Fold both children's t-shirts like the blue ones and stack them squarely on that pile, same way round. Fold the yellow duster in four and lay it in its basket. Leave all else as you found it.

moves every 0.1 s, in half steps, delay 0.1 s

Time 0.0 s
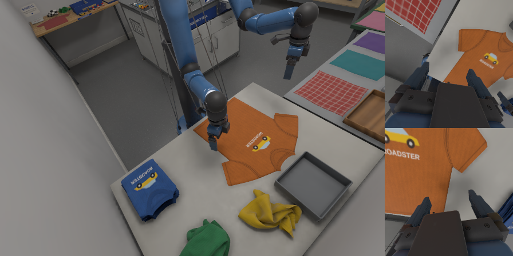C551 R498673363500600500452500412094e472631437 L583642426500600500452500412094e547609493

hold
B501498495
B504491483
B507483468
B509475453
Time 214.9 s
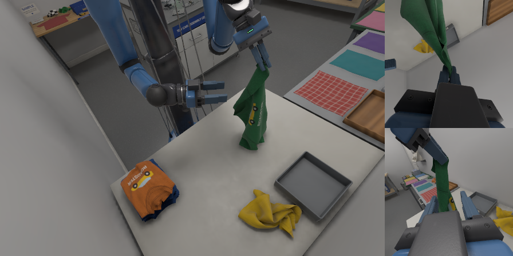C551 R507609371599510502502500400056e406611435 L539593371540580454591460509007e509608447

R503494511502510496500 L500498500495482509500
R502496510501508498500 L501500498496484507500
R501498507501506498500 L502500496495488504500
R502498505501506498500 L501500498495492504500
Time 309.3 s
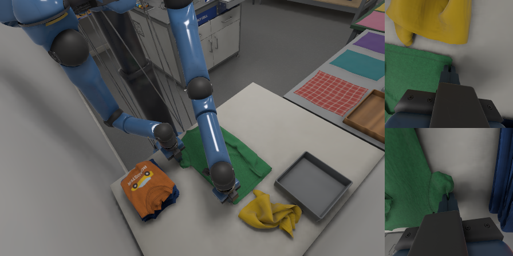C551 R448698357504600503422505438005e377651395 L502699308509600497422505438004e484618385

L501508503
hold
hold
R500506500
hold
hold
R501504498
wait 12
R500506500 L501510503
hold
R501504498 L501508503
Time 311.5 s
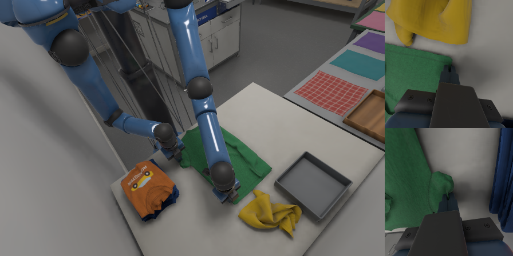C551 R448699357504600503422505438005e377651395 L502699308509600497422505438004e485618385

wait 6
R500506500
hold
hold
R500504500
hold
hold
hold
hold
R501506498 L501506503
hold
R500504500 L501508503
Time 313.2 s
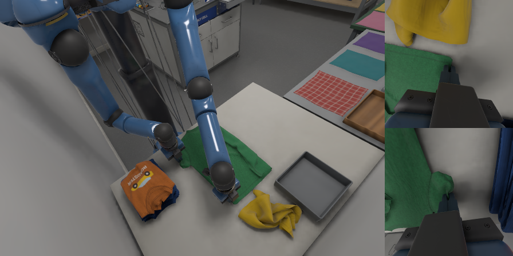C551 R448699357504600503422505438005e377651395 L502699308509600497422505438004e484618385

hold
hold
L501510503
hold
L501508503
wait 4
R502496501503500499500 L501500503498500504500
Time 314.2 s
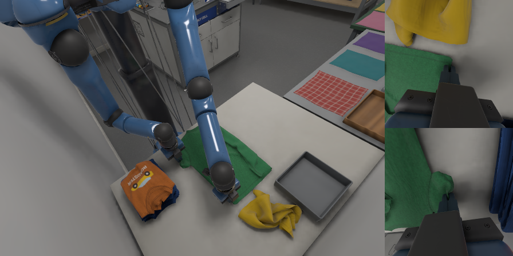C551 R448699357504600503422505438005e377651395 L502699308509600497422505438004e485618385

R504484502504500497500 L503492504497500505500
R507472504505500496500 L504480505494500508500
R511462508505500494500 L506470505491500509500
R513460514505500494500 L506468510492500511500
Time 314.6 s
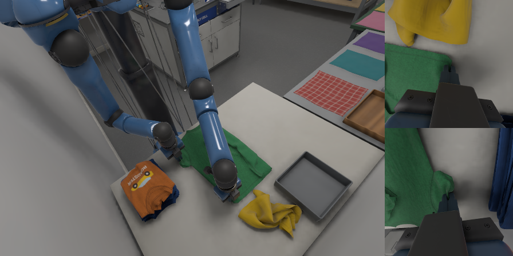C551 R449695358506600505422508438005e377651395 L503697308505600495421500438004e485622389

R517460515505500494500 L509468509492500511500
R520464517505500494500 L512470511490500511500
R526468520505500494500 L516472513490500511500
R530470525505500494500 L519476515492500511500
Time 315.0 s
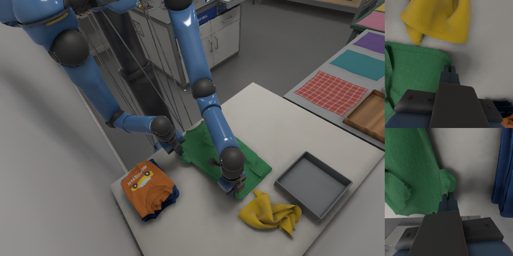C551 R452686361511599509422514439005e379651393 L505689311496599488422489438004e488628395

R533474528505500494500 L521480516493500510500
R533478528505500494500 L520484517493500510500
R534482527505500494500 L519486519493500510500
R534486529505500494500 L522488518493500510500
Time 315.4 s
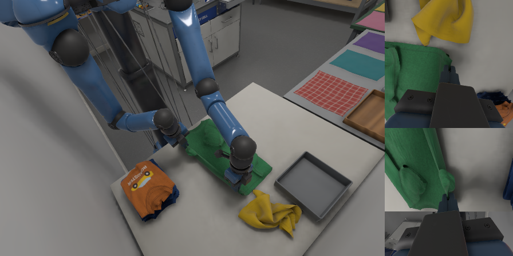C551 R460681367516598513423520439005e383652391 L509685314488598482423479440004e491631401

R536488530505500496500 L522490518492500511500
R538492531503500495500 L524496519492500511500
R538498531502500496500 L526500520491500509500
R536502530 L523502521491500509500
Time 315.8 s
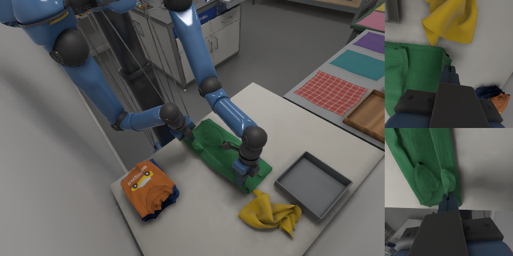C551 R468678373519597515424525440005e387652389 L515683318480595476425469441004e494634405

R536506530 L523504521493500510500
R536508530 L524504519492500511500
R534510529499500502500 L524508519492500511500
R534516529495500504500 L524514519492500511500
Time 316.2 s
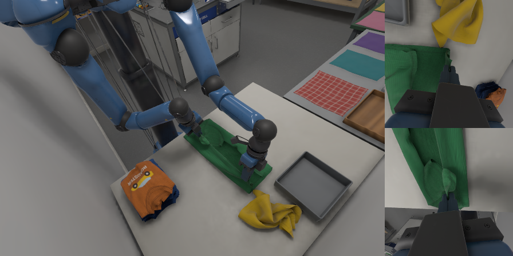C551 R476679380520597516424525440005e392652388 L520683322473591470428460443004e497636410

R533522528494500508500 L522518518490500511500
R528526524493500510500 L520522517489500512500
R524530519493500510500 L517526515489500512500
R519534515493500510500 L512528511489498512500
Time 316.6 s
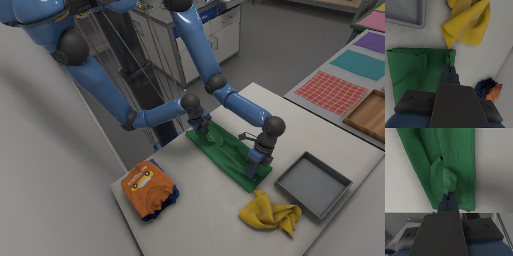C551 R484684386514598511423518439005e400651387 L525687326464586463432449447004e501637414

R512536511493500510500 L510528507492498511500
R507530508494500508500 L506524505493500510500
R504522505495500504500 L503520504495500506500
R502512501 L502510501496500503500
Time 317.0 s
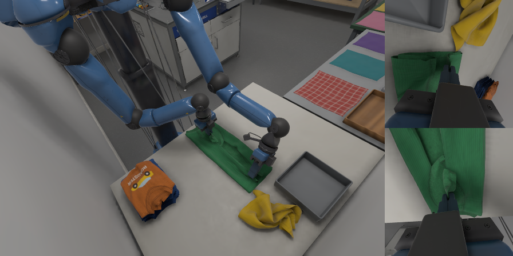C551 R487692388506600506422509439005e405650388 L528693328457580457438440450004e504637416

L500502500
hold
hold
hold
hold
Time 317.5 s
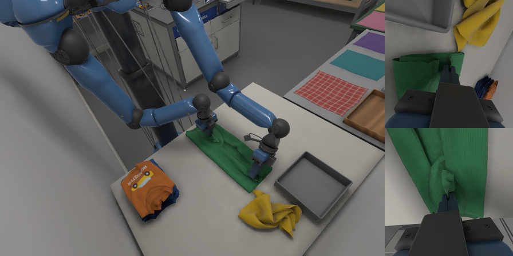C551 R487693388506600505421508439005e406650388 L528695329456578456438438451004e504637416

hold
R496494498 L496494498
R492486494 L492490494
R489482492 L489488492
R485484490 L488488489
R486490488 L486490488
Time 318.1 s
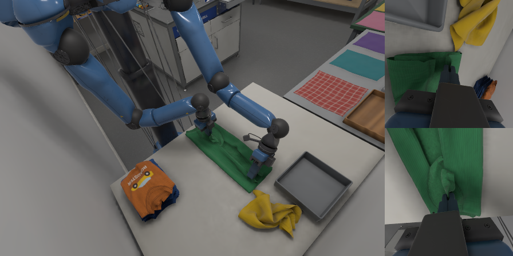C551 R486691387506600505422508439005e405650388 L526693327456579456438438451004e503637416

R486498488 L484496487
R488508489 L486504488
R489516492 L488508489
R492518494 L490510493
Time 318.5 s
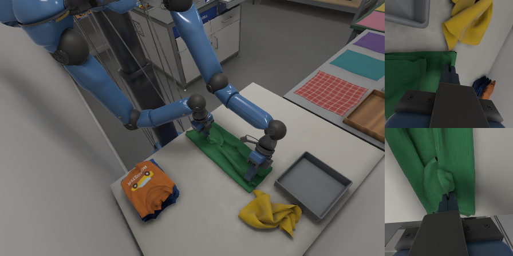C551 R483690385506600505421508439005e402651388 L523693325456579456438438451004e502637415

R496514495 L494508495
R496508498 L496504498
L498502499
hold
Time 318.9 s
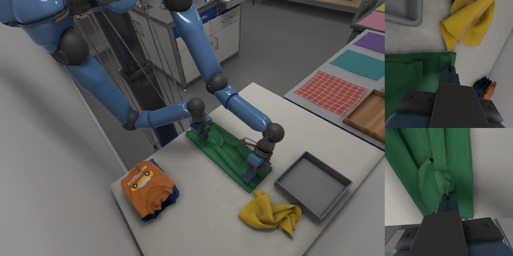C551 R481693384506600505421508439005e400651387 L522694324456579456438438451004e502637414

hold
R500500500
hold
R498496499 L500496500
R496486498502500496500 L498488499504500497500
R494476495503500495500 L495482497505500494500
